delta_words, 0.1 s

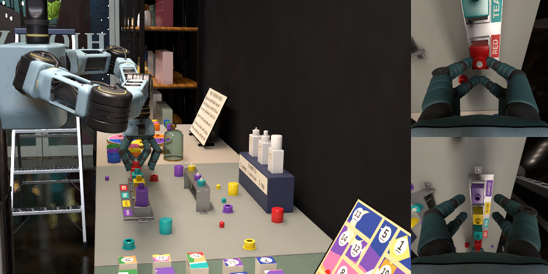R -178 373 1513, 0 100 0, -98 0 -20, 48, tips 19 -32 131, 19 32 131, -19 32 131, -19 -32 131. L -222 428 1789, 1 100 2, -100 2 -9, 17, tips 19 17 131, 19 -17 131, -19 -6 128, -19 6 128. Base. Camera 523, 0 19 98, 100 -2 0

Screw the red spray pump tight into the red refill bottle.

R right 0 tipaway 0 open 1t500499500i500500500m500500500r500500500 L right 11 near 2 cw 35 close 15t500488496i500519493m500507497r500493497 B500500500
